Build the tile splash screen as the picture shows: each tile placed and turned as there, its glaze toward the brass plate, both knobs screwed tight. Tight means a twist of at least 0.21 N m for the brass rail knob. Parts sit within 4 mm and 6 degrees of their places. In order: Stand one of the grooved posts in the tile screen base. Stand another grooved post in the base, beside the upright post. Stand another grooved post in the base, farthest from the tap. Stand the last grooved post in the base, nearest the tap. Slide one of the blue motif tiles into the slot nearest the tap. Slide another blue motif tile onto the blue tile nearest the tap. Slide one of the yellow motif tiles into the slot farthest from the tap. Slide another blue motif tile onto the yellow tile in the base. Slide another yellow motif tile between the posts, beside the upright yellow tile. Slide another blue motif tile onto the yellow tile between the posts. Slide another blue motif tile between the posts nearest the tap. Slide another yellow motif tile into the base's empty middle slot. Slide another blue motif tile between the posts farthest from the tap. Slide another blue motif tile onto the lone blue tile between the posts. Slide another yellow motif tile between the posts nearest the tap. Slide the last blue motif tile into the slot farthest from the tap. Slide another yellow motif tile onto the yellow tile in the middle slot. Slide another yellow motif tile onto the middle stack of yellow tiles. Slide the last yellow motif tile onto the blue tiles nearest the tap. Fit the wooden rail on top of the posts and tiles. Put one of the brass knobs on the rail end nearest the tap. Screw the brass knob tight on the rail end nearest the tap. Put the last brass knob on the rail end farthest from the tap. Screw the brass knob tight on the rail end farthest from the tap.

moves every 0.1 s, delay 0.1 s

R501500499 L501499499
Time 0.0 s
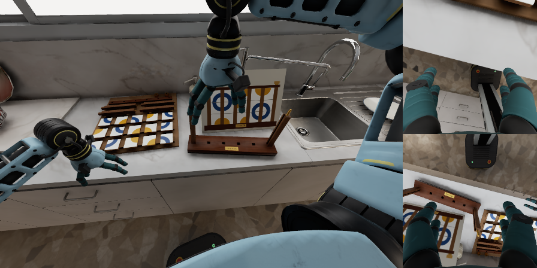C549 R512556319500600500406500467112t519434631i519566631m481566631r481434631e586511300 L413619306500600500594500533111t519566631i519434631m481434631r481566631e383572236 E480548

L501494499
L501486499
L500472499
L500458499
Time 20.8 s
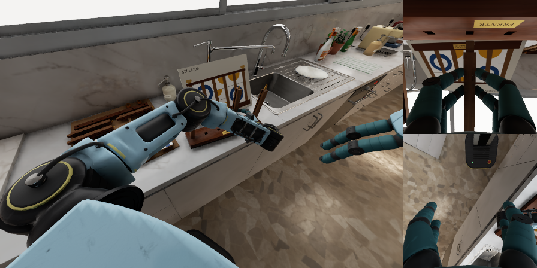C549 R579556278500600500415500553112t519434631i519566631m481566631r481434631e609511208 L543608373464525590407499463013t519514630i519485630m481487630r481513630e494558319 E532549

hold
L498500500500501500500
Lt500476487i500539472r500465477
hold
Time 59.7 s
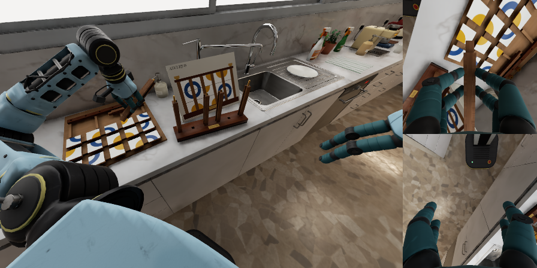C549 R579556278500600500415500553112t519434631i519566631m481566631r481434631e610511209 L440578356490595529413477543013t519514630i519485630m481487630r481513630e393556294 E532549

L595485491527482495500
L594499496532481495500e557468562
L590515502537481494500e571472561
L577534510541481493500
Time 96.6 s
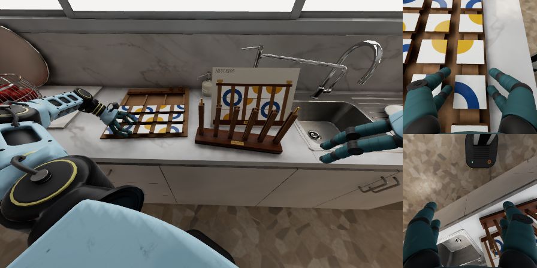C549 R579556278500600500415500553112t519434631i519566631m481566631r481434631e610511208 L411626371562579502503500400064t518540631i519460631m481459631r481541631e397555301 E532549

Lt500496500i500505500m500505500r500495500
Lt500496500i500505500m500506500r500494500
Lt500488498i500519497m500519497r500481497
Lt500480495i500530491m500532491r500468491
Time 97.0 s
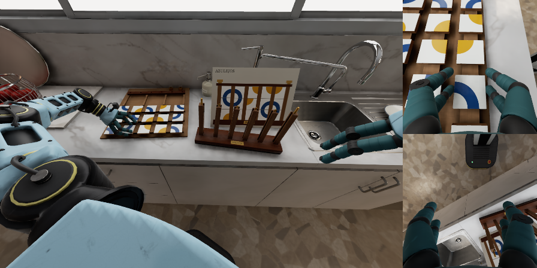C549 R579556278500600500415500553112t519434631i519566631m481566631r481434631e610511208 L411626371562579502503500400052t518534631i519465631m481464631r481537631e397555301 E532549

Lt500503501i500498500m500502500r500497500
Lm500502500
Lr500497500
L501498498r500495499
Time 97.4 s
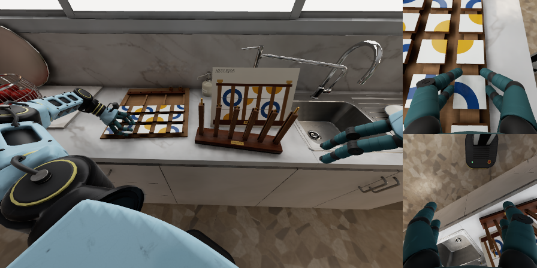C549 R579556278500600500415500553112t519434631i519566631m481566631r481434631e610511208 L411626371562579502503500400037t518529631i519475630m481464631r481537631e397555301 E532549

L501493498m500505499
L500486498r500494499
L500479498m500506500
L501476499m500506500r500494500
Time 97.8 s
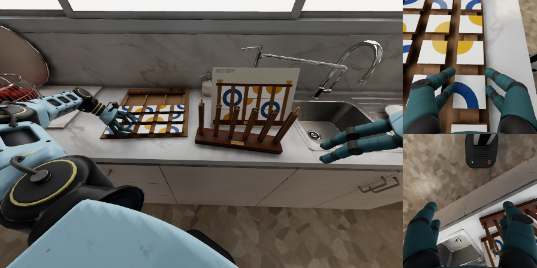C549 R579556278500600500415500553112t519434631i519566631m481566631r481434631e610511208 L411625371561579502504500400050t518534631i519467631m481464631r481536631e396555300 E532549

L501481499m500507500r500493500
hold
Lm500508499r500492499
L500498498
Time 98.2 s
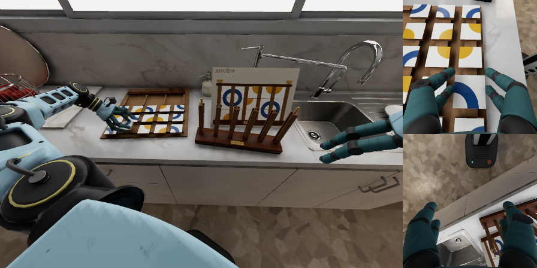C549 R579556278500600500415500553112t519434631i519566631m481566631r481434631e610511208 L411619371561579502504500400050t518534631i519467631m481464631r481536631e395554298 E532549

Lm500509499r500491499
hold
R501497498 L500496498m500510499r500491499
R501490498e500491501 L500489499r500490499e501493502
R501481498e500481501 L501480499m500511499e501483502
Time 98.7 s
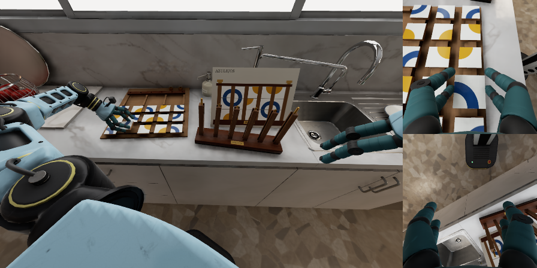C549 R579556278500600500415500553112t519434631i519566631m481566631r481434631e610511208 L411619371562579502503500400050t518534631i519467631m481464631r481536631e395554298 E532549

R500471498e499472501 L501471499r500489499e501474501
R500467498e498469501 L501466498m500512498r500489498e500471500
R500467498e498470501 L500466498r500488498e500471500
R500470498e499472501 L500469498e501473501
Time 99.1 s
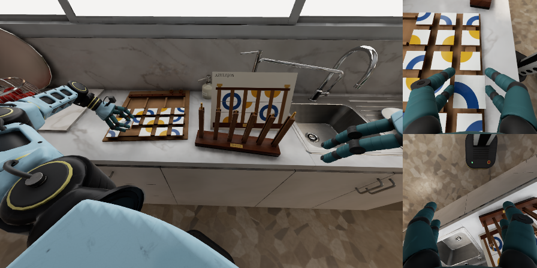C549 R579555278500600500415500553112t519434631i519566631m481566631r481434631e610511208 L411618371562579502503500400050t518534631i519467631m481464631r481536631e395554298 E532549

R501477498e501474501 L500476498m500513498e502474503
Re502482501 Lr500487498e501481504
hold
Lm500514498r500486498
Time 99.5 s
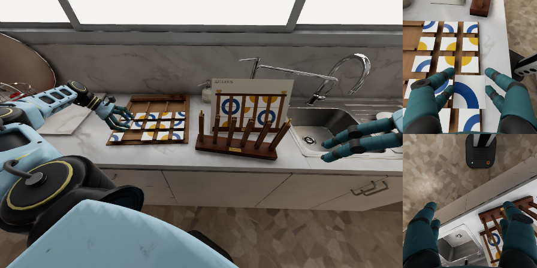C549 R579555278500600500415500553112t519434631i519566631m481566631r481434631e610511208 L411618371562579502503500400050t518534631i519467631m481464631r481536631e395554298 E532549

hold
hold
R500499498 L511492497502500501500m500515498r500485498
L524486496504500501500m500515497
L538476495506500502500m500516497
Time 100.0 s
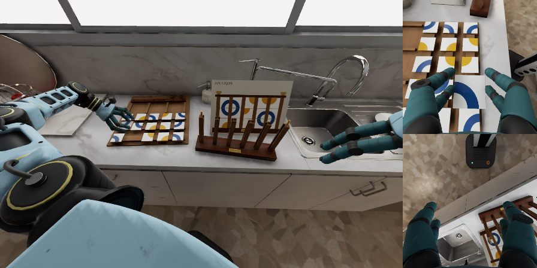C549 R579556278500600500415500553112t519434631i519566631m481566631r481434631e610511208 L411619371561579502503500400050t518534631i519467631m481464631r481536631e395554297 E532549

L549468495507500503500r500484498
L559459495508500503500m500516497r500484497
L568454496510499504500r500483497
L574451495511500504500m500517497
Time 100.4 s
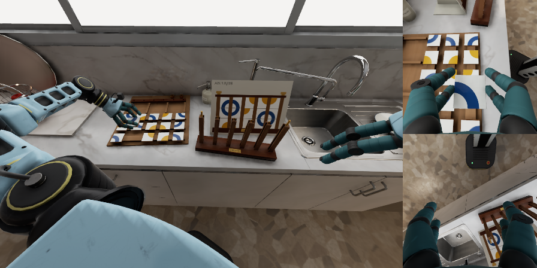C549 R579556278500600500415500553112t519434631i519566631m481566631r481434631e610511208 L425610370559581508503507400050t518534631i519467631m481465631r481536631e391553290 E532549

L578451495513500503500r500482497
L580453493514501502500
L581456492516501502500e503499510
L583459490517502501500m500518497r500481497e506501517
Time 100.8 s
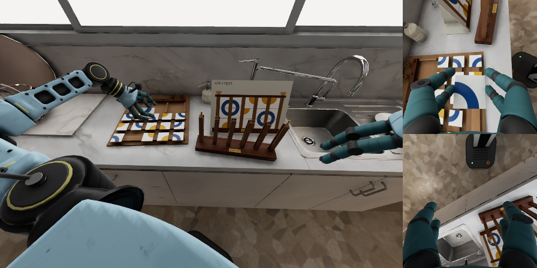C549 R579556278500600500415500553112t519434631i519566631m481566631r481434631e610511208 L448596369555582518503520402050t518534631i519467631m481465631r481536631e390551288 E532549

L584462489519503501500
L586466487520503500500r500480496
L587470485521504499500m500519497
L588474483522504498500
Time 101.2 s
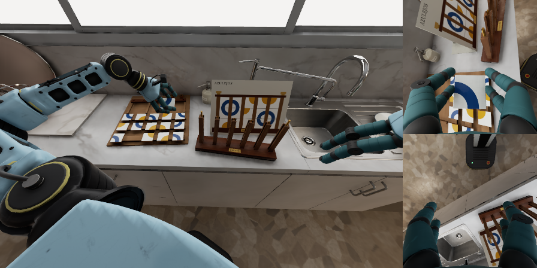C549 R579556278500600500415500553112t519434631i519566631m481566631r481434631e610511209 L471585367553579531501536407050t518534631i519467631m481465631r481536631e393551294 E532549

L588478481523505497500r500479496
L589483478525505496500
L589487477526506495500m500520496
L589492474526506495500r500479496e553504552
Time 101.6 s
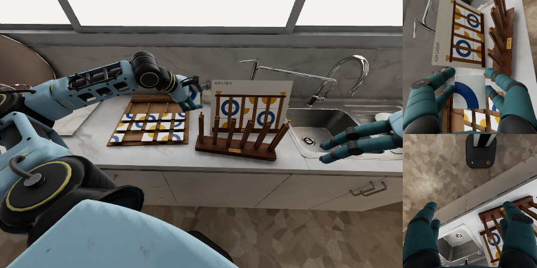C549 R579556278500600500415500553112t519434631i519566631m481566631r481434631e610511208 L501577362556568548497559420050t518534631i519467631m481465631r481535631e401551307 E532549

L589496473527506494500m500521496r500478496e563506551
L588501471527505493500
L588505469528505493500
L586509467528505492500m500522496r500478495
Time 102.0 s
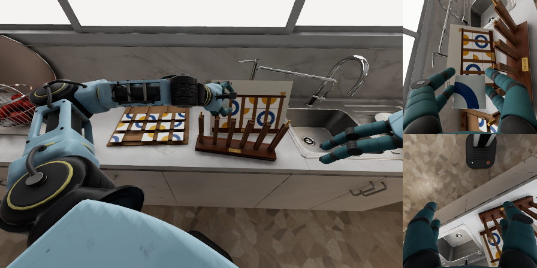C549 R579556278500600500415500553112t519434631i519566631m481566631r481434631e610511208 L529575355562549561496580440050t518534631i519467631m481465631r481535631e419553323 E532549

L586513466528505492500r500477495e591530523
L583517465528505491500e589532512
L580520466527505491500m500523495e588532501
L572523469526504492500e579532492
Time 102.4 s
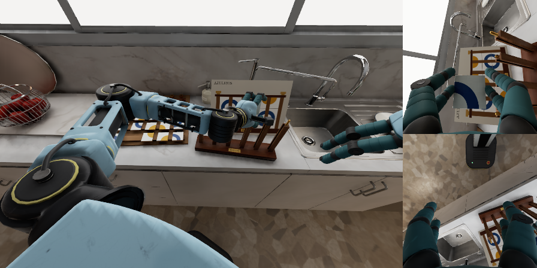C549 R579556278500600500415500553112t519434631i519566631m481566631r481434631e609511208 L556577346568525569501594466051t518534631i519467631m481465631r481535631e446561332 E532549

L563524475523503493500r500476495e569530486
L548524486519503494500e549524486
L534522499515502496500m500524495e534517488
L519519510r500475494
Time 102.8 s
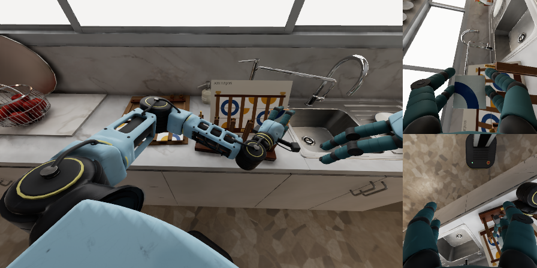C549 R579556278500600500415500553112t519434631i519566631m481566631r481434631e609511208 L577584338572501570509599490050t518534631i519467631m481465631r481535631e468570329 E532549

L509516516505501499500
L503511514
Lm500525494
Lr500474494
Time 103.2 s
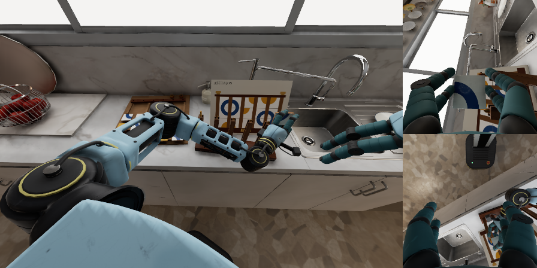C549 R579556278500600500415500553112t519434631i519566631m481566631r481434631e609511208 L583589341573493568511599498050t518534631i519467631m481465631r481535631e472573327 E532549

hold
Lm500526494
hold
Lr500473493
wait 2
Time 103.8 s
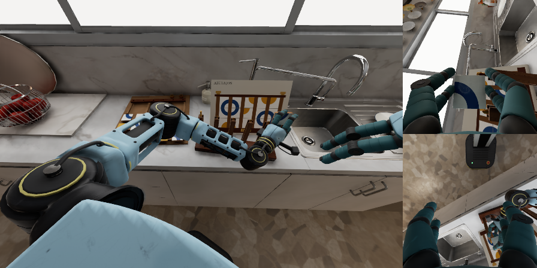C549 R579556278500600500415500553112t519434631i519566631m481566631r481434631e609511208 L583590342573493568511599498050t518534631i519467631m481465631r481535631e473573327 E532549

Lm500527493
Lr500472493
L497499500
Lm500528493
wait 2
Lr500471492
